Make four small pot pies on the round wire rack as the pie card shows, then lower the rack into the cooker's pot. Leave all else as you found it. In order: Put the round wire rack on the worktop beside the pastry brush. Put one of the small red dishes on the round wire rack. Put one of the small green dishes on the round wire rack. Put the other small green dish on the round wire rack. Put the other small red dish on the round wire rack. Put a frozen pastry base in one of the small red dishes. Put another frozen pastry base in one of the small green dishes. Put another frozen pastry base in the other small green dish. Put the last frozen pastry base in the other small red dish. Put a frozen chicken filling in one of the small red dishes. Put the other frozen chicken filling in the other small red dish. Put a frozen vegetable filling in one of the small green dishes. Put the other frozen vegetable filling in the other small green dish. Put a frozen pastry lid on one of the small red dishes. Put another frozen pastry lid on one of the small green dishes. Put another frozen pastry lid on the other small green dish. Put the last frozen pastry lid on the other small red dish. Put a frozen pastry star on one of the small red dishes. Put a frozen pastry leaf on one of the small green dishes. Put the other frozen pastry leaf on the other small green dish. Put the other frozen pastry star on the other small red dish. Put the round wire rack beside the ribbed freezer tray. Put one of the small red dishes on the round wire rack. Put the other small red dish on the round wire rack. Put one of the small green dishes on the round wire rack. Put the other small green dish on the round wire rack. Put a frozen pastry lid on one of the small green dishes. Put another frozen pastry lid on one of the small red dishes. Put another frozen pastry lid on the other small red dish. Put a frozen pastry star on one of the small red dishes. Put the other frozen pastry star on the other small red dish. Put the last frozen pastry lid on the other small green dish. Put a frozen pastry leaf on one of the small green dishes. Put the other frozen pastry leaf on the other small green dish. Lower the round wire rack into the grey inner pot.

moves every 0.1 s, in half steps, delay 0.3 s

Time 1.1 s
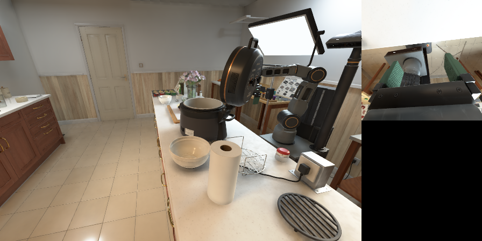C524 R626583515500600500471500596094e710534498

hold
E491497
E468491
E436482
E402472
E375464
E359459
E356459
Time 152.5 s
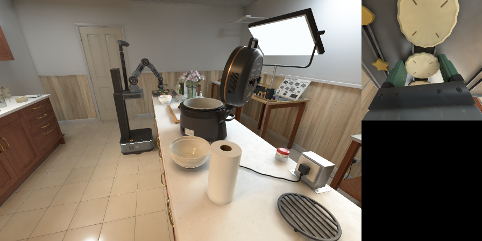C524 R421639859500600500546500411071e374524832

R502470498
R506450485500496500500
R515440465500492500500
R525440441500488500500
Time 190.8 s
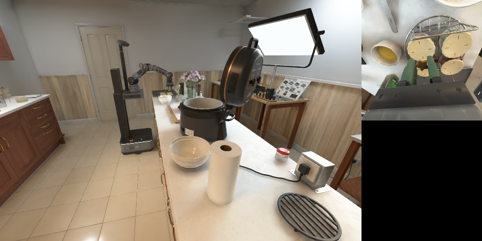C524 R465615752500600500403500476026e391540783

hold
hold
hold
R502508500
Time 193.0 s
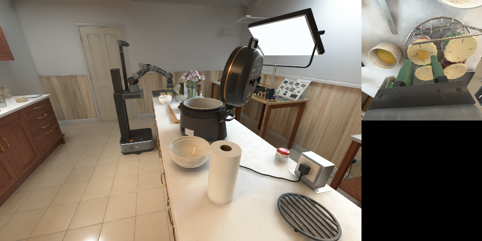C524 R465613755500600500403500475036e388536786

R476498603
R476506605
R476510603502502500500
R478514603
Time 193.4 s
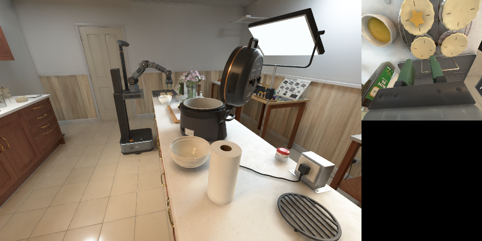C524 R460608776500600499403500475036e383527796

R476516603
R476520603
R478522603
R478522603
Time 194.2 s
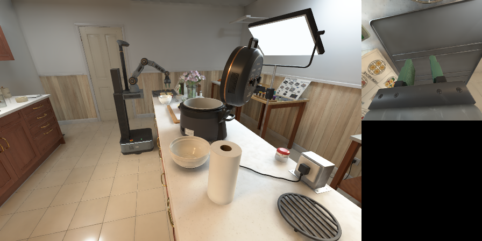C524 R451615820500600500403500476036e377522814

R478524601
R478524603
R478524603
R476524601
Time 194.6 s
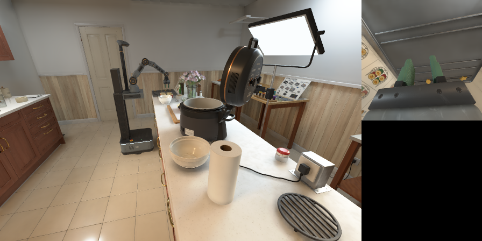C524 R446620841500600500403500476036e378524823

R476524601
R478524599
R481522592
R482518578
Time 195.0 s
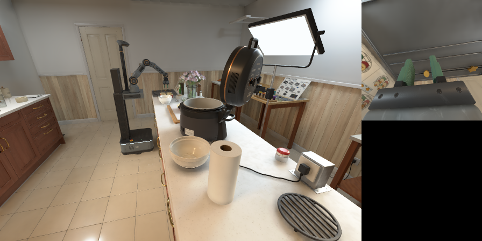C524 R441625863500600500403500476036e378528833

R485512559
R493506532
R498502511
hold
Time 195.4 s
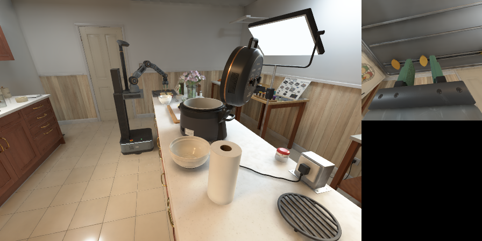C524 R437629881500600500403500476036e379533842

hold
R500514498500502500500
R500530498
R500536498
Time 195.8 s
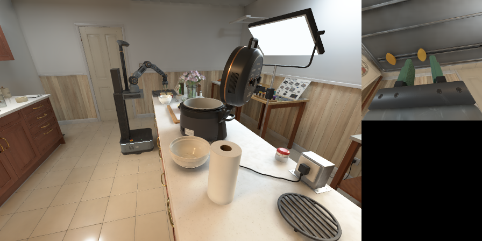C524 R437630884500600500403500476036e378533843

R500530500
R500522500
R500516500
R500510500
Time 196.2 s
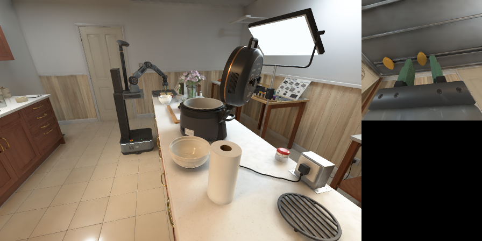C524 R437635883500600500403500477036e380536844

R500508500
hold
hold
R500498500500500500480
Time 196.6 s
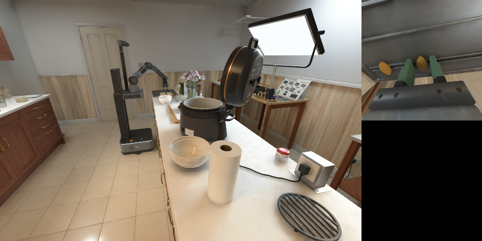C524 R437639884500600500403500477036e381537844

hold
hold
hold
hold
hold
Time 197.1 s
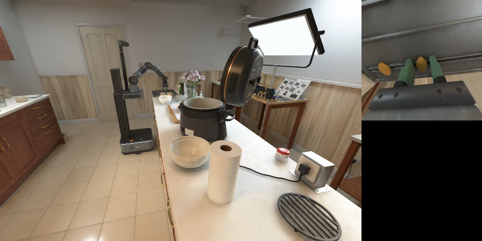C524 R437639884500600500403500477031e381537845

R500498498
R502482489
R505466479
R510460452
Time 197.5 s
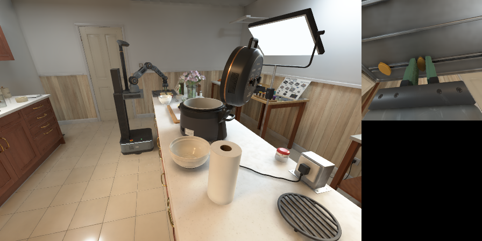C524 R437639884500600500403500477019e381537844

R516462424
R521466403
R522466397
R524468395
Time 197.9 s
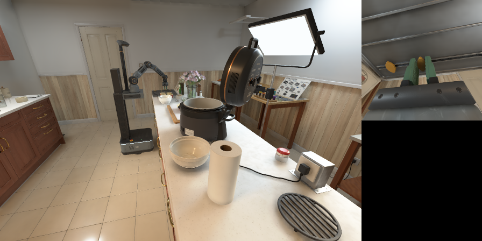C524 R438632876500600500403500477018e380531838

R523468395
R523470395498498500500
R522470395
R523470395
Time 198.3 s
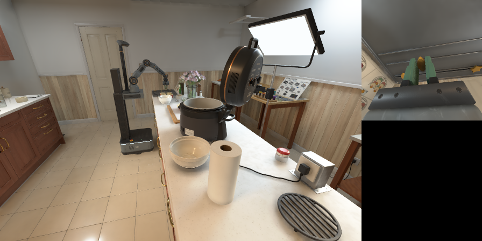C524 R443625855500600500403500477018e378525827

R523470395
R524472395
R524472395
R524472395
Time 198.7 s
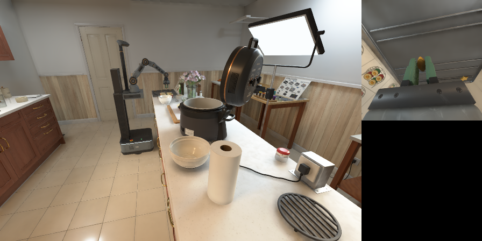C524 R447619832500600500403500476018e377522817

R524474395
R523478393
R523482393
R523486391
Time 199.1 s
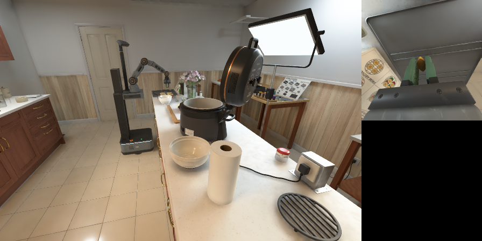C524 R452613810500600500403500476018e378522808

R523492393
R524504397
R520520408
R514534435
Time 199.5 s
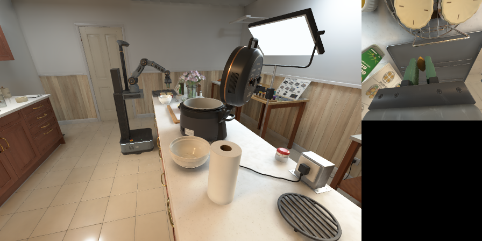C524 R457609787500600500403500476018e381525799

R509540466
R504528489
R502512498
hold
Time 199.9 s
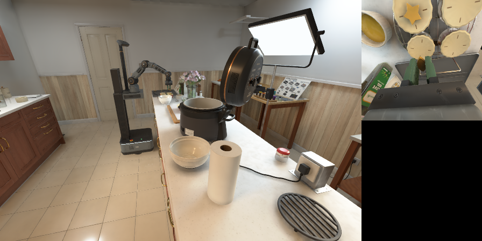C524 R460614770500600500403500476018e386531792

hold
hold
hold
R500506500
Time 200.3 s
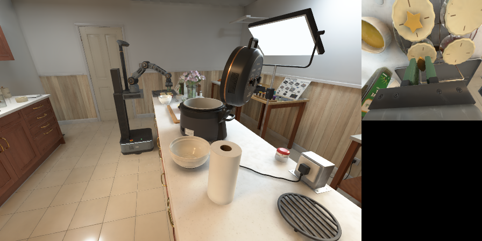C524 R461617770500600500403500476018e386532792

R500516500
R500524500500498500500
R500526500
R500524500
R500516500500500500512
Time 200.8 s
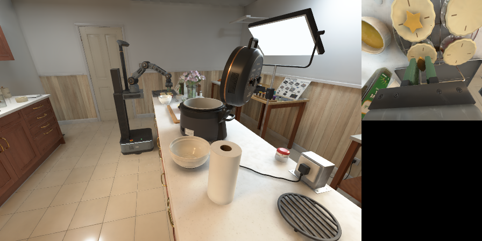C524 R461619770500600500403500476018e387533792

R500508500
hold
hold
hold
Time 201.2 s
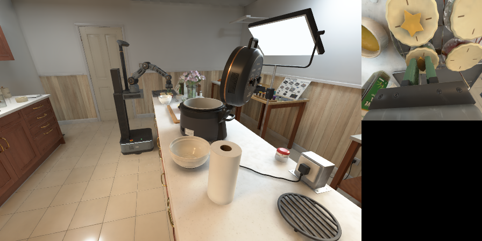C524 R461623770500600500403500475018e388534791

hold
R500494500
R498472500
R499446506
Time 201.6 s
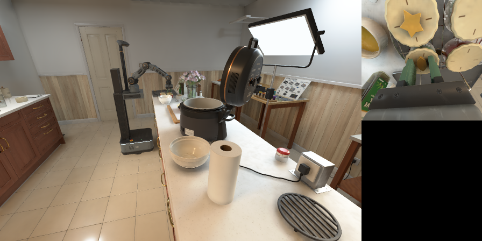C524 R461623770500600500403500475030e388534791

R499432529
R497432557500500500506
R496456588
R497482604
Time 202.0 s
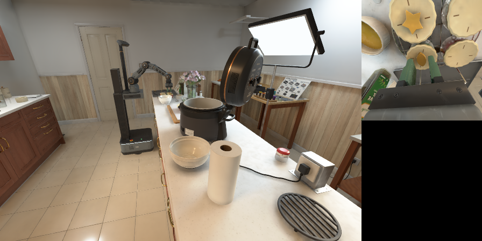C524 R461616771500600500403500475030e385530793

R498502612
R498512612502502500500
R496520612
R496524610
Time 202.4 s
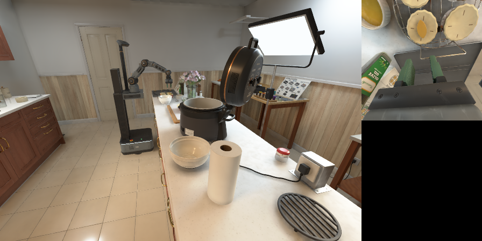C524 R460608789500600499403500475036e382526802

R498526610
R498524610
R498524610
R496524610
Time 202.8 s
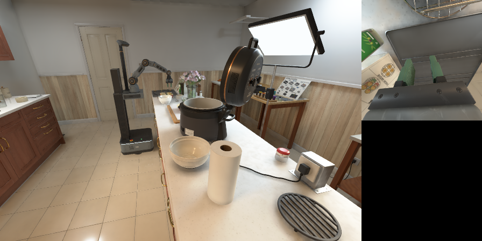C524 R459612813500600500403500476036e383526811

R495526608500502502500
R496526610
R498526610
R498526610
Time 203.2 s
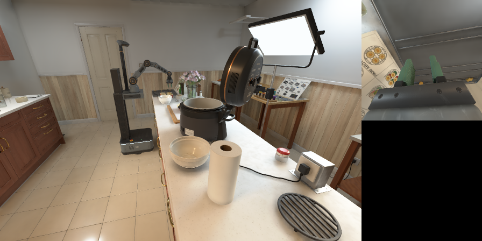C524 R459617836500600500403500476036e385530822

R498526610
R496524610
R495524606
R496524600
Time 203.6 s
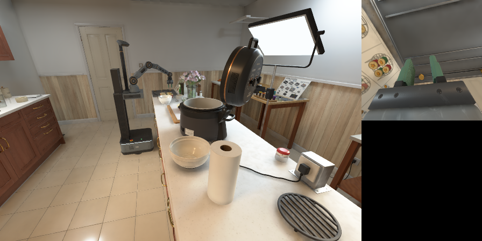C524 R458623860499600499403499477036e388537833

R498520585
R498514565
R500508535
hold
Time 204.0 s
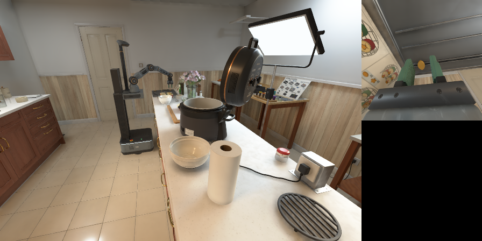C524 R458628882499600499403499477036e390548844

hold
hold
hold
R500514500
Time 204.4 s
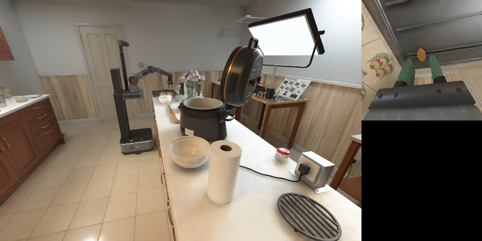C524 R458630888500600500403499477036e390551846

R500528500
R500536502500498500500
R500532502
R500522500
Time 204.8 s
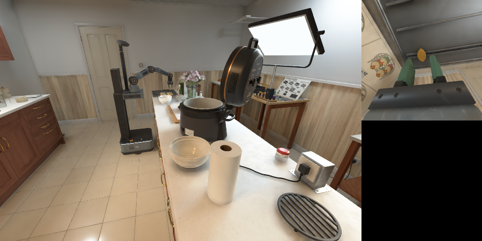C524 R458631888500600500403500477036e391552846

R500516498
R500510500
R500508500
hold
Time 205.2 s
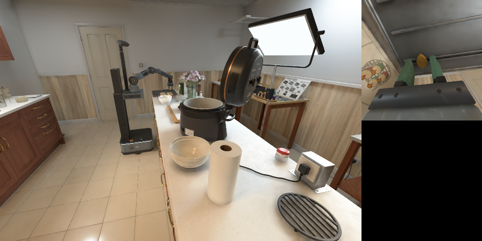C524 R458637888500600500403500476036e391554847

hold
R500498500500500500480
hold
hold
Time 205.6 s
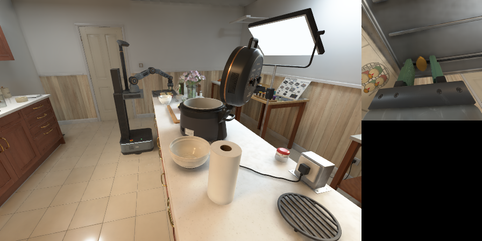C524 R458639888500600500403500476036e392555847

hold
hold
hold
hold
hold
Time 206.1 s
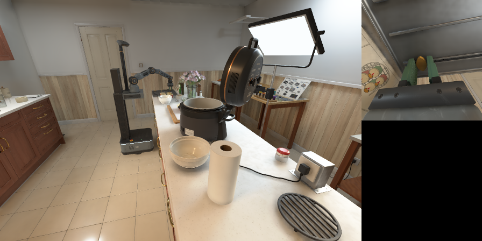C524 R458639888500600500403500476022e392555847

R500498498
R499484492
R499470480
R496464452
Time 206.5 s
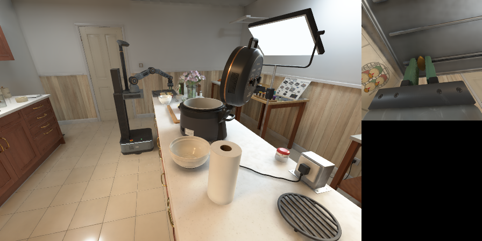C524 R458639888500600500403500476018e392555847

R494466426
R491468408
R490470402
R490470398
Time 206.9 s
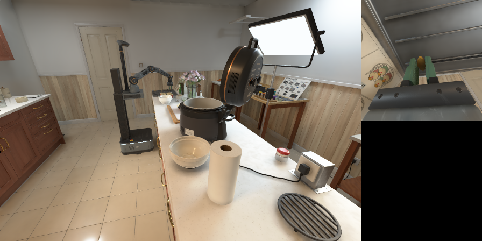C524 R457632879500600500403500476018e390545842

R490470398
R490472398
R492474398
R492474398
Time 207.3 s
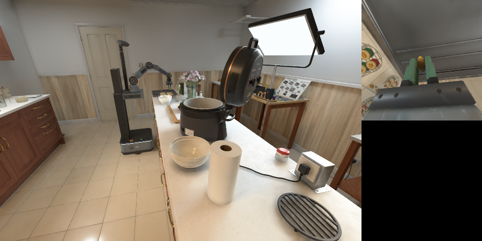C524 R454625858500600500403500476018e386533830

R489474396
R489474396
R492474398
R492474398
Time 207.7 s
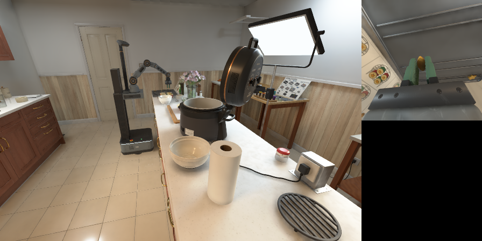C524 R452620836500600500403500476018e381526820

R492476398
R489476396
R489476396
R491478396
